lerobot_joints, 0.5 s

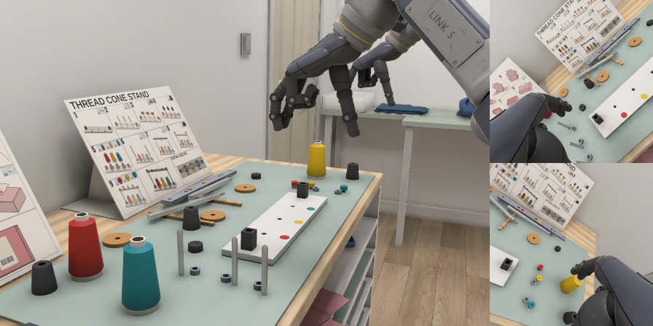R joints -53 68 48 98 -51 -98 -21, 534 -86 244, 0 0 -100, 100 0 0, 96, tips 15 -12 123, 23 106 124, 6 106 125, -10 40 66, -21 39 60. L joints 73 71 -51 108 66 -97 18, 457 358 254, 0 0 -100, -100 0 0, 96, tips 15 12 123, 23 -106 124, 6 -106 125, -10 -40 66, -21 -39 60. Torso joints 570. Base. Camera 163 990 372, 54 -81 -25, -83 -56 0
{"right_j1.pos": -52.5, "right_j2.pos": 68.0, "right_j3.pos": 47.6, "right_j4.pos": 97.8, "right_j5.pos": -50.9, "right_j6.pos": -98.0, "right_j7.pos": -20.5, "right_grip.pos": 100, "right_thumb_x.pos": 15.0, "right_thumb_y.pos": -12.3, "right_thumb_z.pos": 123.0, "right_index_x.pos": 23.2, "right_index_y.pos": 105.5, "right_index_z.pos": 124.3, "right_middle_x.pos": 6.1, "right_middle_y.pos": 106.3, "right_middle_z.pos": 125.3, "right_ring_x.pos": -9.7, "right_ring_y.pos": 40.1, "right_ring_z.pos": 66.2, "right_little_x.pos": -21.4, "right_little_y.pos": 39.2, "right_little_z.pos": 59.8, "left_j1.pos": 73.1, "left_j2.pos": 71.0, "left_j3.pos": -51.4, "left_j4.pos": 107.9, "left_j5.pos": 65.8, "left_j6.pos": -96.7, "left_j7.pos": 18.2, "left_grip.pos": 100, "left_thumb_x.pos": 15.1, "left_thumb_y.pos": 12.3, "left_thumb_z.pos": 123.0, "left_index_x.pos": 23.2, "left_index_y.pos": -105.5, "left_index_z.pos": 124.3, "left_middle_x.pos": 5.9, "left_middle_y.pos": -106.2, "left_middle_z.pos": 125.3, "left_ring_x.pos": -9.7, "left_ring_y.pos": -40.3, "left_ring_z.pos": 66.3, "left_little_x.pos": -21.4, "left_little_y.pos": -39.2, "left_little_z.pos": 59.8, "t1.pos": 570.3, "forward.pos": 0.0, "left.pos": 0.0, "turn_left.pos": 0.0}

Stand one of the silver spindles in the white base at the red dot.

{"right_j1.pos": -52.7, "right_j2.pos": 68.0, "right_j3.pos": 47.5, "right_j4.pos": 98.1, "right_j5.pos": -51.0, "right_j6.pos": -98.2, "right_j7.pos": -20.6, "right_grip.pos": 100, "right_thumb_x.pos": 14.9, "right_thumb_y.pos": -12.0, "right_thumb_z.pos": 123.1, "right_index_x.pos": 23.1, "right_index_y.pos": 105.6, "right_index_z.pos": 124.3, "right_middle_x.pos": 5.9, "right_middle_y.pos": 106.3, "right_middle_z.pos": 125.3, "right_ring_x.pos": -9.8, "right_ring_y.pos": 40.4, "right_ring_z.pos": 66.5, "right_little_x.pos": -21.3, "right_little_y.pos": 39.6, "right_little_z.pos": 60.7, "left_j1.pos": 73.3, "left_j2.pos": 71.0, "left_j3.pos": -51.3, "left_j4.pos": 108.2, "left_j5.pos": 65.9, "left_j6.pos": -96.9, "left_j7.pos": 18.2, "left_grip.pos": 100, "left_thumb_x.pos": 15.1, "left_thumb_y.pos": 12.0, "left_thumb_z.pos": 123.1, "left_index_x.pos": 23.1, "left_index_y.pos": -105.7, "left_index_z.pos": 124.2, "left_middle_x.pos": 6.0, "left_middle_y.pos": -106.2, "left_middle_z.pos": 125.3, "left_ring_x.pos": -9.7, "left_ring_y.pos": -40.5, "left_ring_z.pos": 66.4, "left_little_x.pos": -21.2, "left_little_y.pos": -39.6, "left_little_z.pos": 60.7, "t1.pos": 570.3, "forward.pos": 122.8, "left.pos": 9.9, "turn_left.pos": 5.5}
